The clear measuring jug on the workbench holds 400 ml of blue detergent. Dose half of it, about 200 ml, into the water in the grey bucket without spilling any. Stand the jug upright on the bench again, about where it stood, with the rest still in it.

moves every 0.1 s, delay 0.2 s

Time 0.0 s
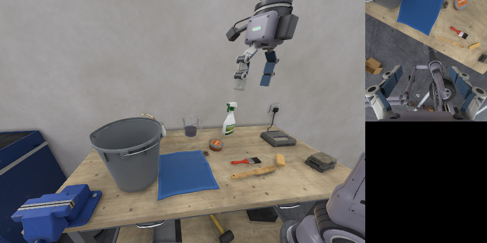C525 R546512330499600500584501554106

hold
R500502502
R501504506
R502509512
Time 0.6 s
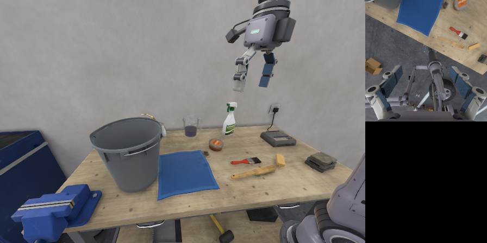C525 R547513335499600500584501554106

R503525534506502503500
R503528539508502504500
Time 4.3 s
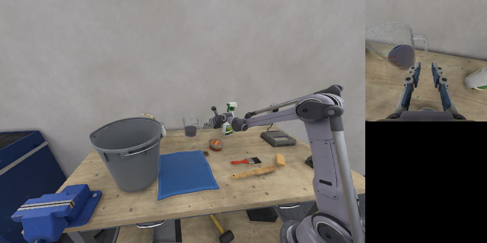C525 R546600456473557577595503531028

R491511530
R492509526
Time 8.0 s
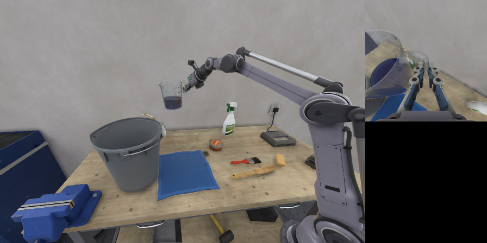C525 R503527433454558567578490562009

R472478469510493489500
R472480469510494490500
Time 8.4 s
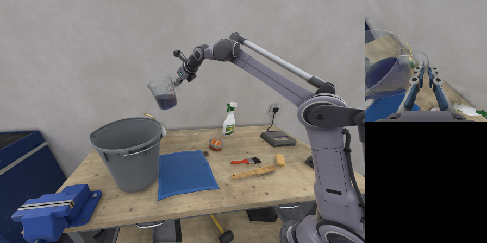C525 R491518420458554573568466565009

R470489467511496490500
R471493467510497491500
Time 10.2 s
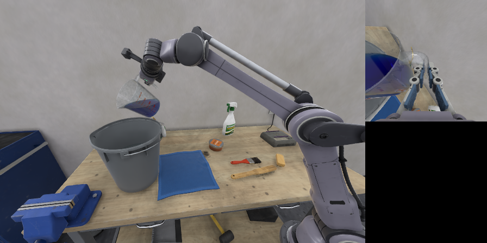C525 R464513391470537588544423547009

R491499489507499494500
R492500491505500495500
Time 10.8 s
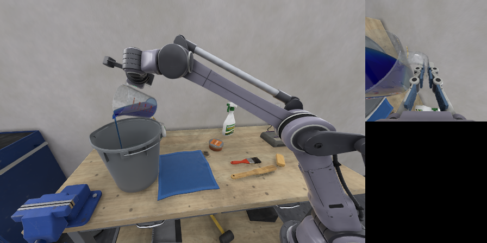C525 R458513384474527593533412535009

R497500496502500498500
R498500497502500498500
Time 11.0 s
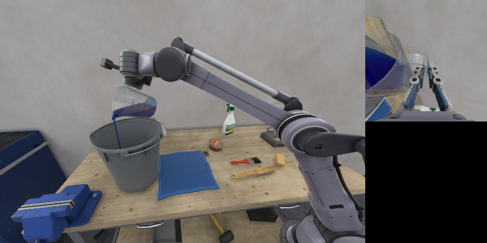C525 R458513383475526593531411533009

R498499498502500499500
R498499498
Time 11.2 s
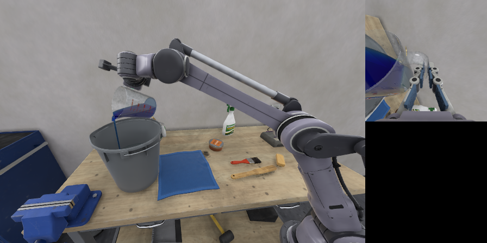C525 R457513383475525594529410532009

R498500498501500499500
R499500498
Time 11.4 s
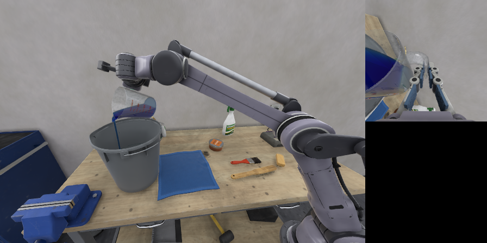C525 R456513382475524594529409531009

R499500499501500499500
R499499499
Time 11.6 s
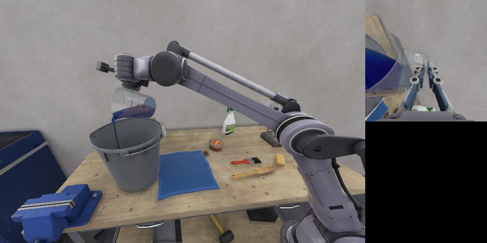C525 R456513382476524594528409530009

R499499499501500500500
R500500499501500500500
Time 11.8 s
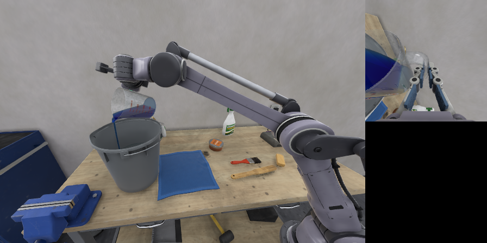C525 R456513382476523594527408530009

R500500499
R499499499500500499500
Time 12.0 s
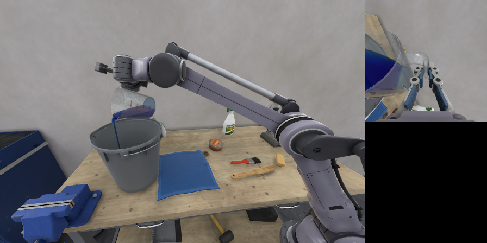C525 R456513382476522594527408529009

R499499499
R500500499501500500500
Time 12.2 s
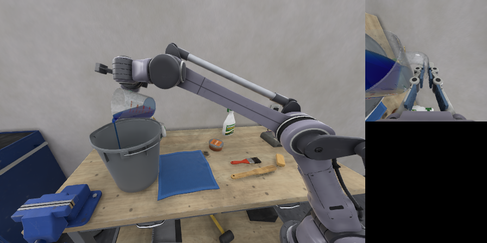C525 R456513381476523594526408529009

R500500499
hold
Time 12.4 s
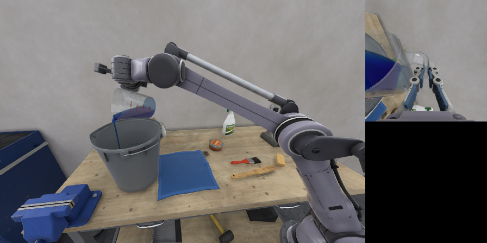C525 R456513381476522595526408528009

hold
R503498503498500502500
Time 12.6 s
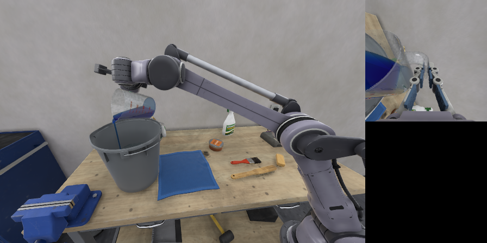C525 R455513381476522595526408528009

R507497507495500505500
R512498513491500508500
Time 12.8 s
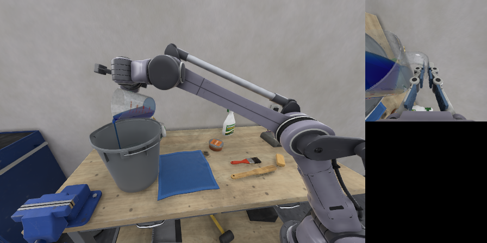C525 R456513382476523594527408529008

R515498518488500510500
R517499520487500511500
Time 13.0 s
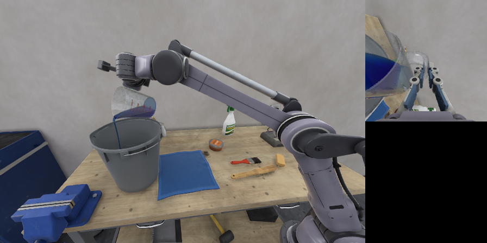C525 R458513384474527593533412535008

R517500519488500512500
R517502518489500512500
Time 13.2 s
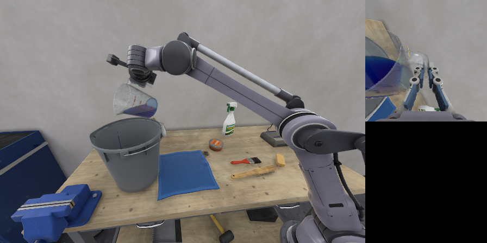C525 R462513389471534589540419544008

R515503516489500510500
R512503513491501508500
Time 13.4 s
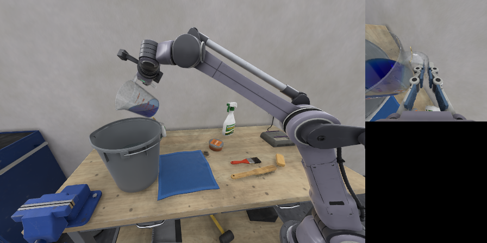C525 R466513392468539586547427550008

R509503509494501506500
R505501505496500503500
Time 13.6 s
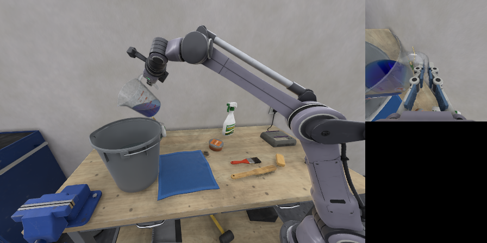C525 R468514395466543583551434555008

R501500501
hold
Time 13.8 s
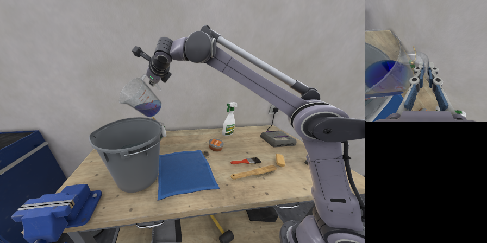C525 R470515397464545582553437557008

R500499499500500501500
R500499499
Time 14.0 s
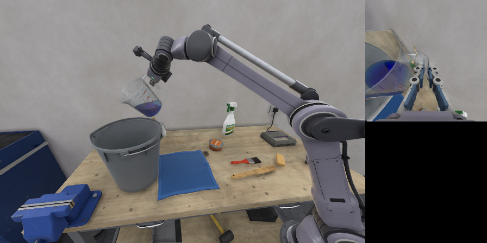C525 R470515397465545582553437557008

hold
hold
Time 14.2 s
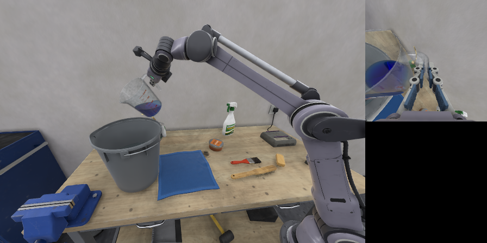C525 R470515397464545582553438557008

R503499502
R506498506499500501500
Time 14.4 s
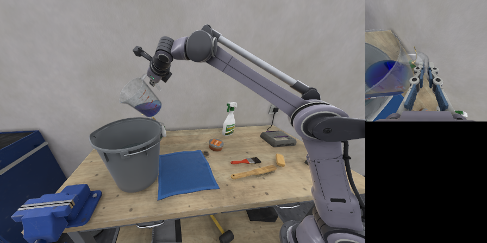C525 R470515397464545582553438557008

R510496511498500502500
R515496516497500503500
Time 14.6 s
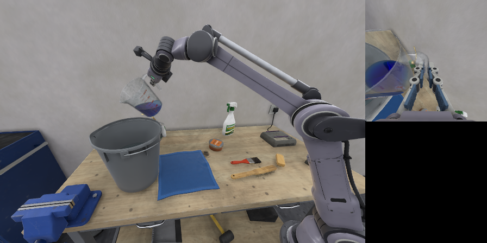C525 R471514398464545582553438558008

R520498522495500505500
R525500528492501507500
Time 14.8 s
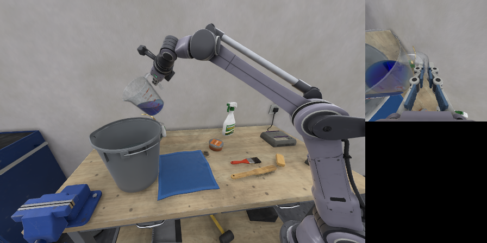C525 R474514401463546581555440559008

R528504531490502510500
R530508532489503511500
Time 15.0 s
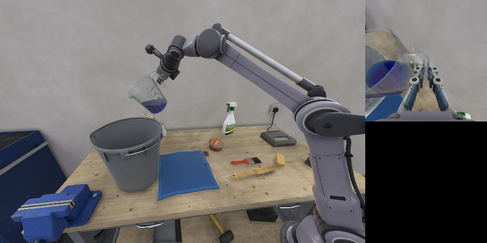C525 R479514407461549578558447562008

R530512533488505512500
R529515532487505512500
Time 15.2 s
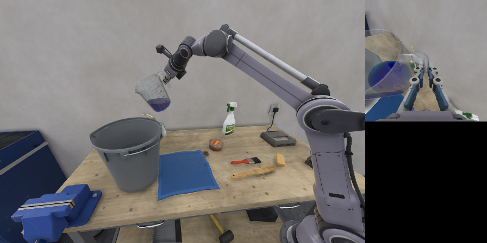C525 R486515414458551575563457565008

R528518530488506513500
R527519529488506513500
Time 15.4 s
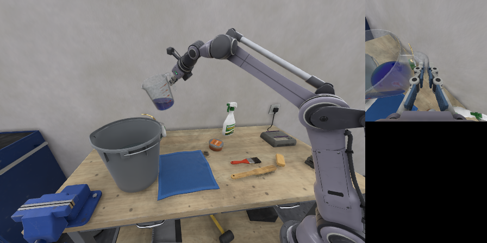C525 R492519422456554572569469566008

R526521529488506513500
R526524528489507512500
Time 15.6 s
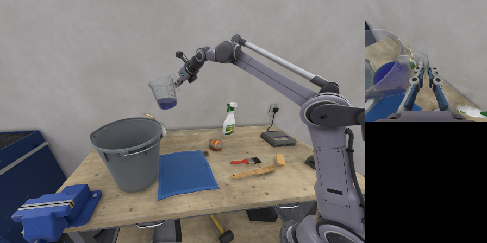C525 R498523428454556569574482564008

R527527529492507510500
R528529529494507508500
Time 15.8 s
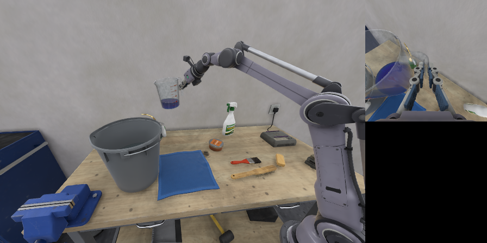C525 R504529434452557567579494561008

R527531528496507505500
R526533528498507502500
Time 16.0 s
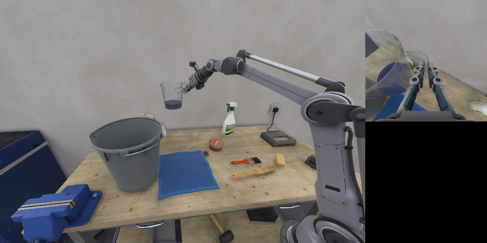C525 R510535441452557567582501557008

R525534527499507501500
R525535527499507501500
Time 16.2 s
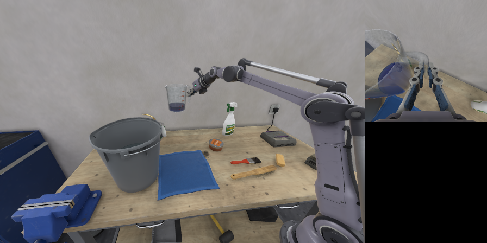C525 R516543447455557569585503553008

R524537525499507500500
R523538524499507500500
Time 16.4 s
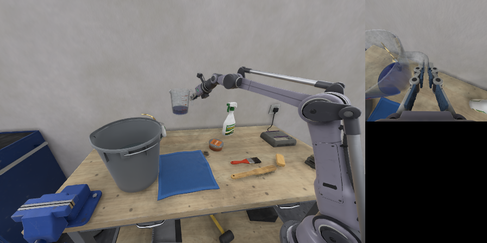C525 R522551453459557571587503548008

R522539523499507501500
R521540522499508501500
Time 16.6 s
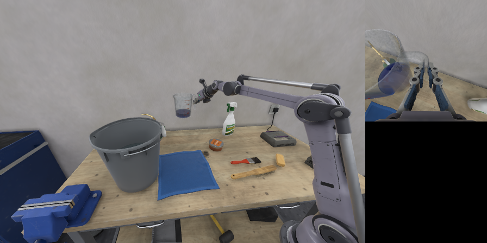C525 R527559459463557573590502544008

R519541520499507501500
R518542519499506501500
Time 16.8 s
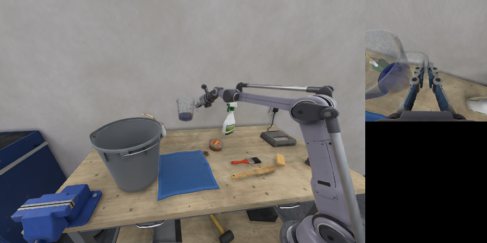C525 R531568464467557575592503538008

R516542516499505501500
R513541513499504501500
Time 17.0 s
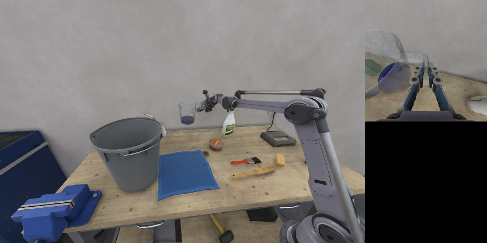C525 R536578468471557577594503534008

R511536510499503501500
R508532507
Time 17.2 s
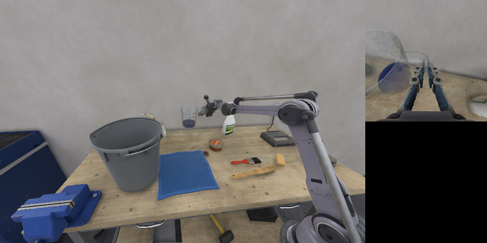C525 R539587471473557578595503531008

R505526505
R503521503
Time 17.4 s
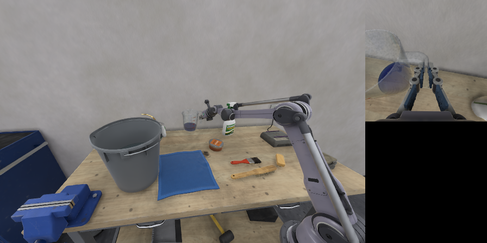C525 R539595472474557578595503530008

R502517501
R501514501
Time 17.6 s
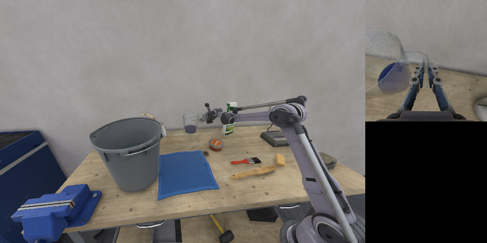C525 R541600474474557578595503530008

R500510500
R500506500
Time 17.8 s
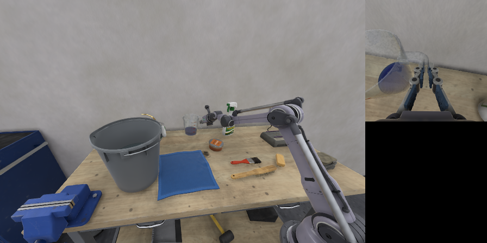C525 R541603474474557578595503530008

R500503500
R500500499499500502500
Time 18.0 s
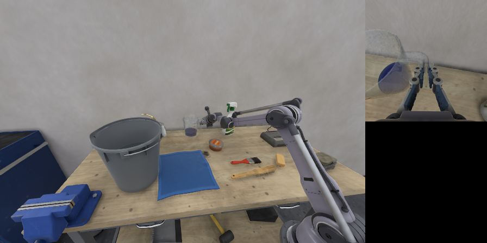C525 R541605475474557578595503530008

R500499499
hold
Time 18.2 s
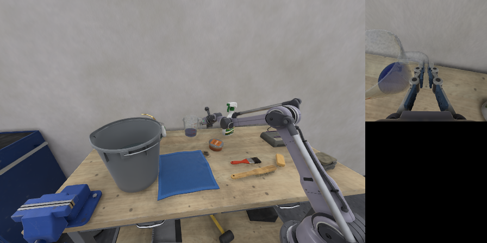C525 R541605474474558577595504530008

hold
R500500500500500501519
